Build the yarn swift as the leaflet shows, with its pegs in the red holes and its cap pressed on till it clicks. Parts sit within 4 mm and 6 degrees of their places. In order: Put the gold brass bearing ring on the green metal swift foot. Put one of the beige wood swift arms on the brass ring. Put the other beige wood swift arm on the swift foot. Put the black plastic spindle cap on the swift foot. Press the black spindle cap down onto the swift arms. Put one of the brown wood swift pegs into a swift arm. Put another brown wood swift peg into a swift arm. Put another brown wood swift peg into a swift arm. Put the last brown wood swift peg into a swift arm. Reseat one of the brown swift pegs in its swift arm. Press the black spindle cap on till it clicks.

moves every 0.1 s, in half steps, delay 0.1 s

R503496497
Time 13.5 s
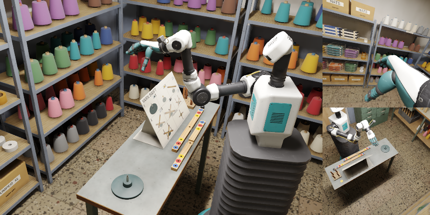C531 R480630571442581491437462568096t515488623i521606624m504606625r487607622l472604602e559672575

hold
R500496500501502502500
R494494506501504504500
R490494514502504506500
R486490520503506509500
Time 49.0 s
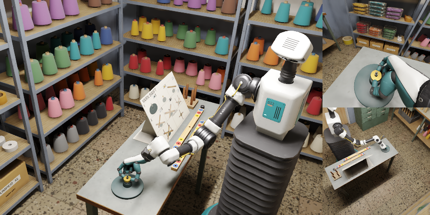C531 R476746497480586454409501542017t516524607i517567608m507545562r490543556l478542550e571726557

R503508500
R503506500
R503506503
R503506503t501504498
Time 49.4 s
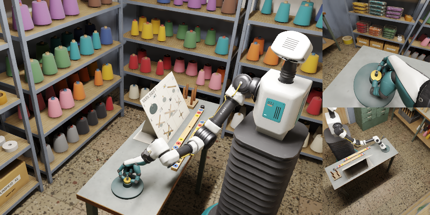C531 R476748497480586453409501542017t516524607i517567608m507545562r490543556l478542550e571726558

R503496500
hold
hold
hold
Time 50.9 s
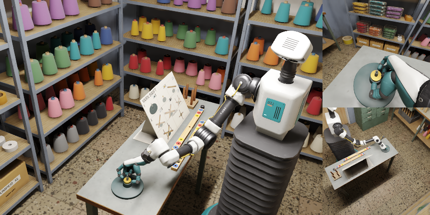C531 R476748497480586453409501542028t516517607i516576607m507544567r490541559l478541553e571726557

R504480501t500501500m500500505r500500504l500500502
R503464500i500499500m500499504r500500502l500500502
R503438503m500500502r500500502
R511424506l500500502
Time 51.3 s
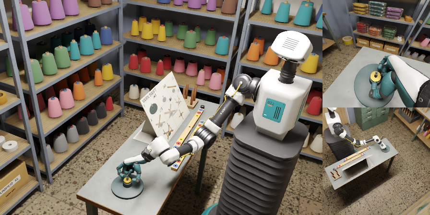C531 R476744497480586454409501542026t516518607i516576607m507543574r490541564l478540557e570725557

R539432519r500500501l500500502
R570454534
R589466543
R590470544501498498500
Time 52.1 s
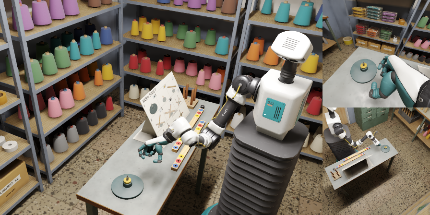C531 R502727510480586454409501541026t516518607i516575607m507544574r490540566l478540559e580734567

R526492513
hold
hold
hold
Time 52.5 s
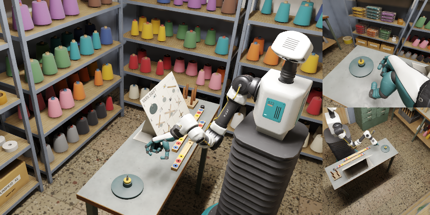C531 R508726513481587454409501541026t516518607i516575607m507544574r490540566l478540559e583736569

hold
Rt501498504i500503506m499500505
Rt502491513i501513515m499505523
Rt502481517i503523516m498528544
Rt498474511i506523509m498551542
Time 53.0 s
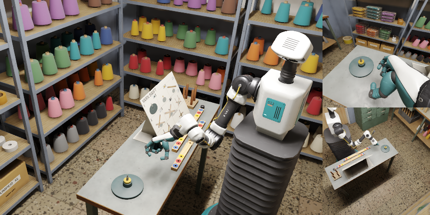C531 R508726513481587454409501541032t517515612i516581616m507544583r490540566l478540559e583736568

Rt498480503i506515501m500548524
Rt498490499i504506499m503535506
Rt499496499m502518501
Ri501501500
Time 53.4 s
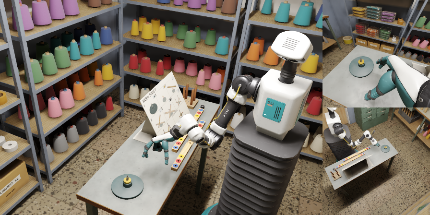C531 R508726513481587454409502541096t516489623i523605624m505598625r490540566l478540559e583736568

hold
B498501499
B490503495
B478507488
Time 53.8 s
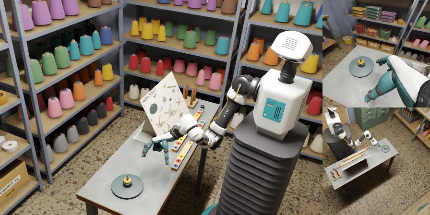C531 R508726513481587454409502541096t515488623i524606624m506607626r490540566l478540559e583736569

B466511482
B456515477
B448517473
B443519470
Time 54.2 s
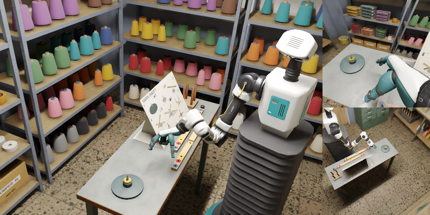C531 R517726529479587455411502545096t515488623i524606624m506607626r490540566l478540559e596736581

B441520469
B441520469
B443520470
B450517473
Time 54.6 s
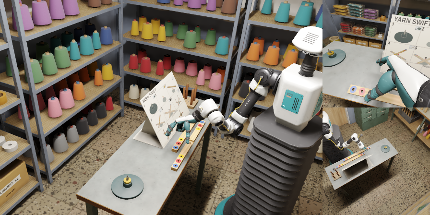C531 R538726557474587457416502554096t515488623i524606624m506607626r490540566l478540559e621736601

R500498496 B457515477
B466511482
B477508488
B489504494
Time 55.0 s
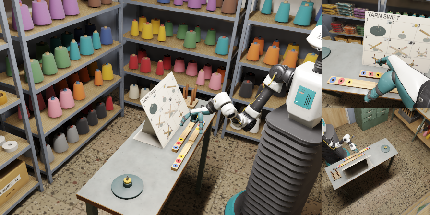C531 R557725579471586459420501560096t515488623i524606624m506607626r490540566l478540559e643736616

hold
hold
hold
hold
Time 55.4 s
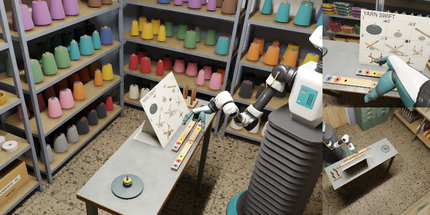C531 R557726580471587459420502560096t515488623i524606624m506607626r490540566l478540559e643736617

hold
hold
hold
hold
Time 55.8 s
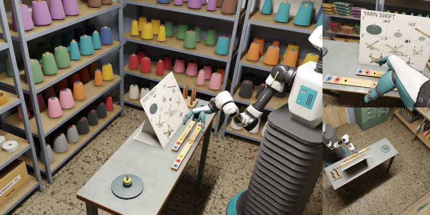C531 R558725580471587459420501560096t515488623i524606624m506607626r490540566l478540559e644736617

R504506506503496499500t500502501i500498501m500497500
R507518517505492498500t500512501i500488501m500488499
R510532529508486497500
R512544539509482495500t500513501i500488500m500489500
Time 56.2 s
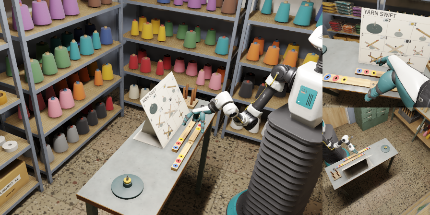C531 R558729582473588461418501557090t515493624i524597626m506599625r490540566l478540559e645737624

R514550545512480494500i500489500m500488500
R514550545512480494500t500506499i500488500m500488500
R512540535509484495500t500509499i500489500m500488500
R508526524506488496500t500510500i500496500m500494500
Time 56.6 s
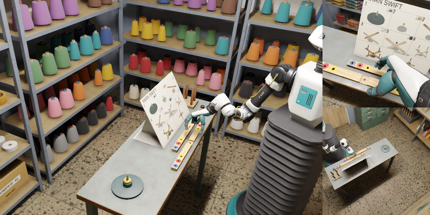C531 R561739591481591464411500546066t515504625i524585626m506586625r490540566l478540559e646736640

R506512510t500511500i500495500m500495500
R504502502t500504500i500496500m500496500
Rt500503500
hold
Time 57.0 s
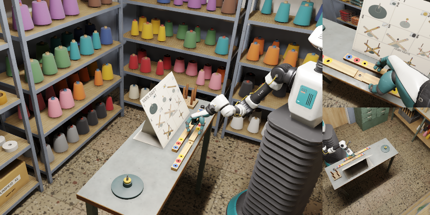C531 R562743594485593466409500541046t515516625i524576626m506577625r490540566l478540559e647734648

Rt500506499i500496499m500497499r500500499l501500499
Rt500502500i500499500m500499500r500500501l501499501
R501498498i500501500m501501500r500500501
Rl500500501
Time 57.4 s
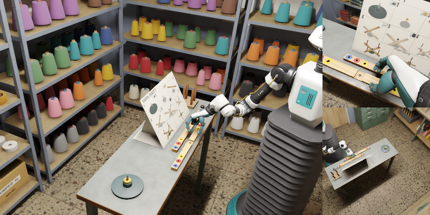C531 R562743594485593466409500541040t515519624i524574625m506575625r490540566l479539559e647734648

R501498498t500499500
hold
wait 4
R499504488
R498514477
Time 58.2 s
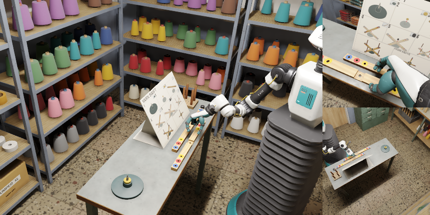C531 R561743594485593466409500541043t515518624i524576625m507576625r490540566l479539560e647734648

R499520475
R500522482502500501500
R501520489
R504518495
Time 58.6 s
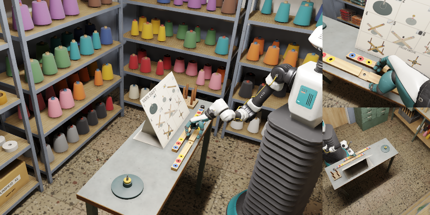C531 R561748590485593466409500541043t515518624i524576625m507576625r490540566l479539560e650737640

R508516497
R513512495
R514510494
R512510493
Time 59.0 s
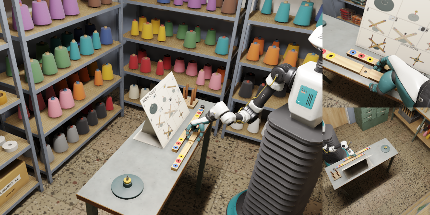C531 R562751589484593466409499541044t515518624i524576625m507577625r490540566l479539560e653738639

R510508494m499498500
R505504498m499499501
Ri500499500
hold
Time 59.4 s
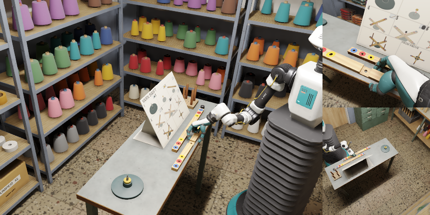C531 R563752588484593466409500541043t515518624i524576625m506576625r490540566l479539560e655739638

Rt500505500i500495500m500494500
hold
Rt500505500i500501500
Rt500504500i500503500m500494500
Rt500504500
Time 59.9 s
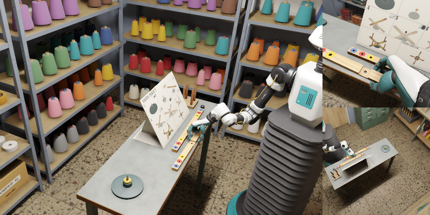C531 R563752589484593466409500541035t515522624i524573625m507572626r490540566l479539560e655739638

Rt500504500m499500500
Rt500501500
Rt501514497i499492499m499491497r500500498l500500499
Rt503528490i499485497m499483494r500500497l500500497
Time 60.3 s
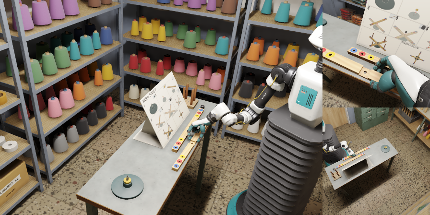C531 R564752588484593466409500541033t515526625i524576625m506571625r490540566l479539560e655739638

Rt504537483i498480495m499478491l501500497
Rm499478491r500500497
Rt504536484i498482495m499476490r500500497l501501498
Rt504535484r500500497l500500498
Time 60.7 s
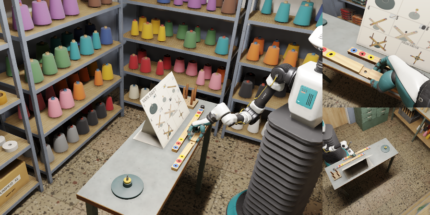C531 R563752588484593466409500541026t516529624i523571625m506570625r490540563l479539557e655739638

Rr500500497l500500498
Rt504536483i499483495r500500497l500500498
hold
R501488498m500477491r500501497l500501498
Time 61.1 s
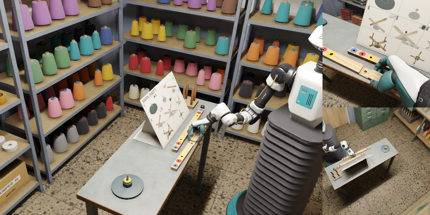C531 R563752589484593466409500541026t515529624i523570625m505569625r491540559l479540554e655739638

R501476498
R501458498t503533485i498485495m500479491l500501498
R499448497500502500500t501526490i499489497m499482493r499501499
R486436491500506500500t501527490i499488497l500501499
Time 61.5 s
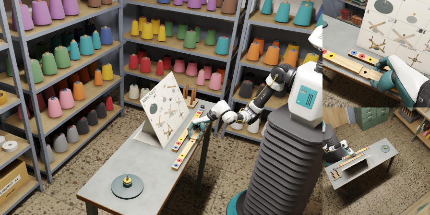C531 R563747589485593467409500541026t516529624i523570625m507569626r491541557l479541552e653739638

R471430486500512500500t502532487i499486496m499480492r499501499
R456438481500518500500t503535485i498484496m499478491r500502499
R449450477500522500500t503537483i498484495m499477490
R456462481500520500500
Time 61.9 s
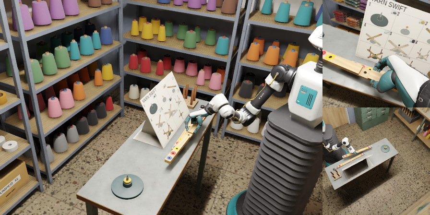C531 R556735586482593468414500551026t515528624i523569625m507569626r490543556l478542551e643736628

R471472486499514502500
R487482494
hold
R502494501
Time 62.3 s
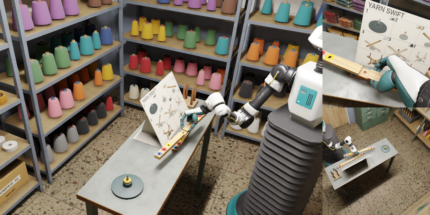C531 R550731583479593470418500558026t515528624i524569625m508569625r490543556l478542551e637733618

hold
hold
B505498504
B513495512
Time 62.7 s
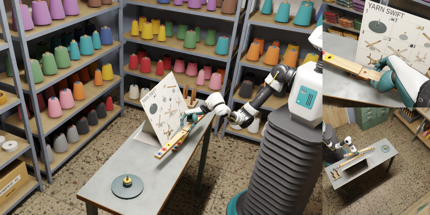C531 R550731583479593470418500557026t515528624i524569625m508569625r490543556l478542551e637732618

B523491521
Rt505537483 B531488529
B538486535
B542485539
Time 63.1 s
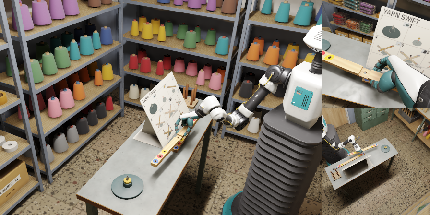C531 R540730568481593468414500551026t515528624i524569625m508569625r490543556l478542551e626732610

B545484541
B545484542
B544484540
B541485538
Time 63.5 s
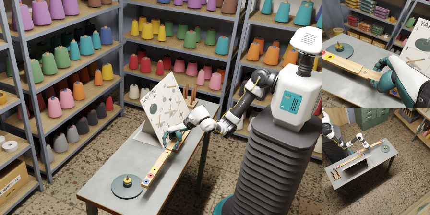C531 R525731538485593466408500540026t515528624i524569625m508569625r490543556l478542551e606733592

B535487532
B527490526
B519493519
B510496510
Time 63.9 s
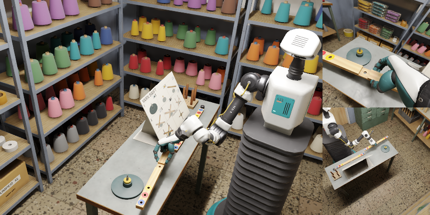C531 R516731515489593465405500532026t515528624i524569625m508569625r490543556l478542551e591733575

hold
hold
hold
hold
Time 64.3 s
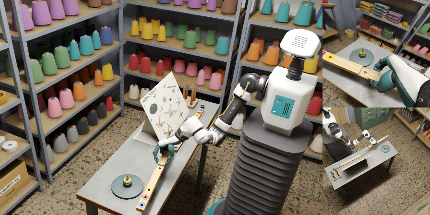C531 R516730514489593464405500531026t515528624i524569625m508569625r490543556l478542551e589733573

R498498496
hold
hold
hold
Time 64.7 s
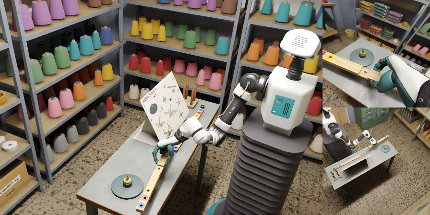C531 R516731513489593465405500531026t515528624i524569625m508569625r490543556l478542551e589732572

hold
hold
R489496498500502500500
R472496495500504500500
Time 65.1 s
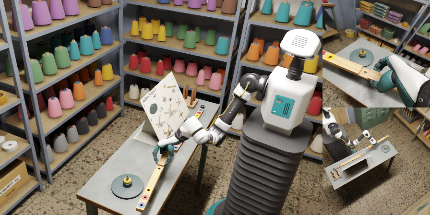C531 R516731513489593465405500531026t515528624i524569625m508569625r490543556l478542551e589733572

R449494490499506501500
R433494487499506501500
R419494484499508501500
R412496483499510501500
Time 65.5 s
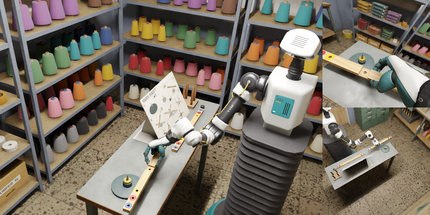C531 R503731511487593465406500535026t515528624i524569625m508569625r490543556l478542551e583728570

R413494482499510501500
R420494483499510501500
R440494488499508501500
R457494493500506503500
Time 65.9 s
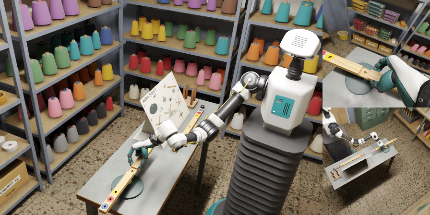C531 R485731507485593466409501541026t515528624i524569625m508569625r490543556l478542551e574718562

R480494498
Rt506537483
hold
hold
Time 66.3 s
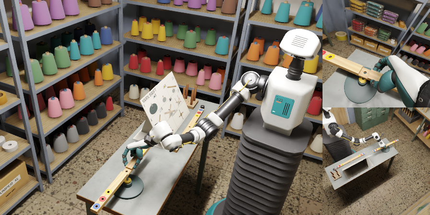C531 R480731506484593466410500543026t516528624i524569625m508568625r490543556l478542551e571714559

R503494500
hold
hold
Rt502537483
R504492501
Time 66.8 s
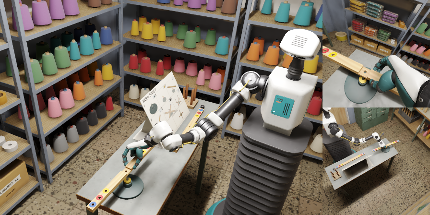C531 R480731506483593466410500543026t518528624i524569625m508568625r490543556l478542551e572714559

hold
hold
R503496500
hold
hold
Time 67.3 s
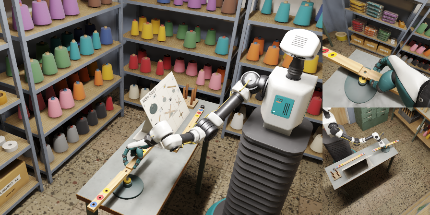C531 R480730506483593466410500543026t518528624i524569625m508568625r490543556l478542551e571714559

hold
hold
R504496501499498501500t501537483
R504500501496494502500
R506504503494490503500
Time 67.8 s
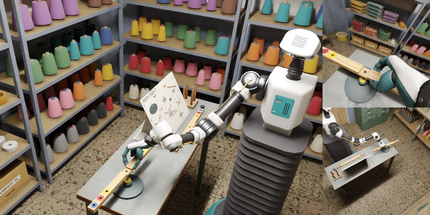C531 R481731506484592465409499542026t517528624i524569625m508568625r490543556l478542551e572715559

R507506501496488504500
R506508500496492504500
R504506501497496503500
R503506500
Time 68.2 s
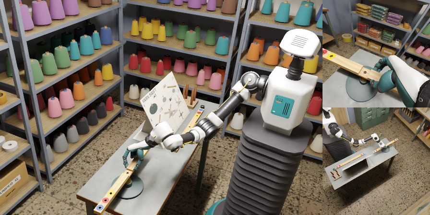C531 R481733506484591462407498536026t516528624i524569625m508568625r490543556l478542551e572717563

R503504500
R504506501
R504506501
R503506500
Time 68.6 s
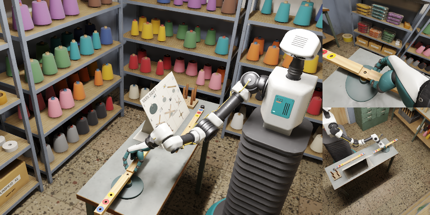C531 R481735506484591462407498535026t516528624i524569625m508568625r490543556l478542551e573718564

R503506500
R504506501
R504506501
R503506500
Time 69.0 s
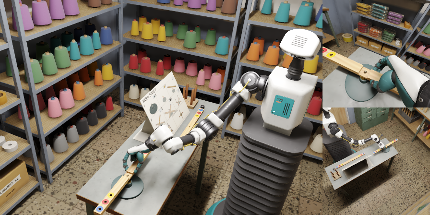C531 R481738506484591461407498535026t516528624i524569625m508568625r490543556l478542551e573719564

R503506500
R504506501
R504504501
R504504501
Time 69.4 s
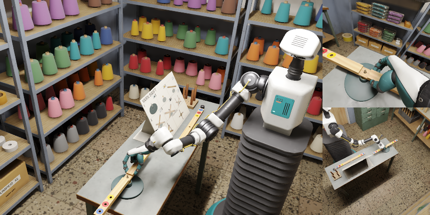C531 R481740506484591461407498536026t516528624i524569625m508568625r490543556l478542551e574720564

R504506501
R504494501
hold
hold
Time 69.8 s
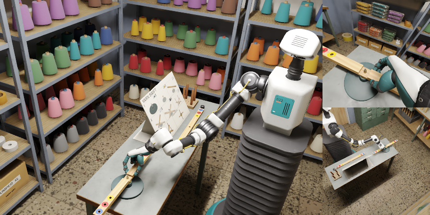C531 R481741506484591461407498536026t517528624i523569625m508568625r490543556l478542551e574720564

hold
hold
hold
Rt500532487i499487496m498481492
R503494500t500514496i500495499m499492497
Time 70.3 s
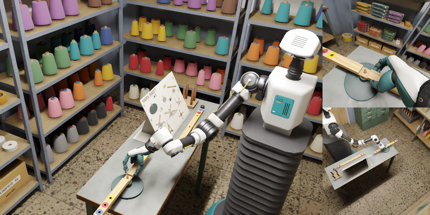C531 R481741506484591462407498536026t517528624i524569625m508568625r490543556l478542551e574720564

Rt500499500i500501500m500501500
Rt500497500i500503500m501502500
Rt500496500i500504500m501504500
Rt499490499i500509500m500508499r500498504l500499503
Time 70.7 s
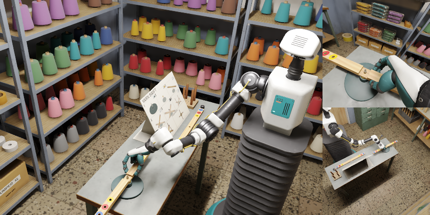C531 R481740506484591461407498536031t517525624i524572625m508571626r490543556l478542551e574720564

Rt499491500i500507501m499507500
Rt499495500i500501500m499503500r500498507l501498506
Rm499500500r500500504l500499503
R503484503r500500504l500500503
